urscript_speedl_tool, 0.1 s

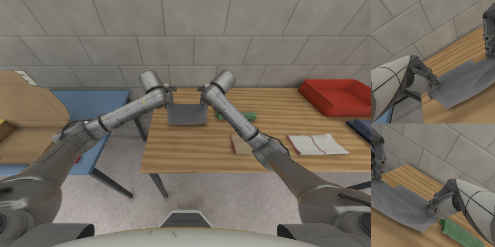R 100 453 561, -14 99 6, -2 -6 100, 0, tips 18 47 133, 26 53 135, 4 55 137, -11 51 131. L -88 454 562, 14 99 6, -3 7 -100, 0, tips 18 -49 134, 25 -56 136, 6 -59 135, -11 -51 131. Base. Head 0 49. Camera 644, 0 75 66, 100 0 0

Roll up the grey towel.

speedl(in_tool([-0.010, -0.085, 0.090, 0.19, -0.03, -0.01]), a=5) # right
rq_move(255) # right
set_thumb([0.000, 0.000, 0.000]) # right
set_index([0.000, 0.000, 0.000]) # right
set_middle([0.000, 0.000, 0.000]) # right
set_ring([0.000, 0.000, 0.000]) # right
speedl(in_tool([-0.009, 0.083, 0.087, -0.19, 0.02, 0.01]), a=5) # left
rq_move(255) # left
set_thumb([0.000, 0.000, 0.000]) # left
set_index([0.000, 0.000, 0.000]) # left
set_middle([0.000, 0.000, 0.000]) # left
set_ring([0.000, 0.000, 0.000]) # left
set_base([0.000, 0.000, 0.00])
set_head([0.00, 0.00])
